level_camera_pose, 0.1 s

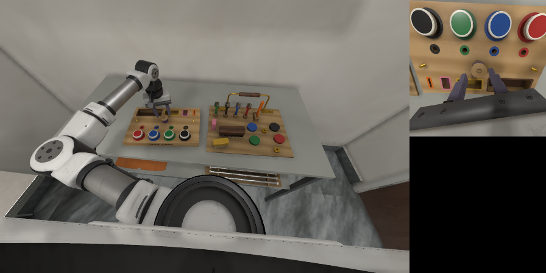R -210 505 481, 1 100 0, -97 1 -26, 48. Base. Head 4 56. Camera 600, 0 83 56, 100 0 0
R448626370501600500403501474048 B500500500 E500500

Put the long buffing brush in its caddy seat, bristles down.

R454620369501600500406500467059
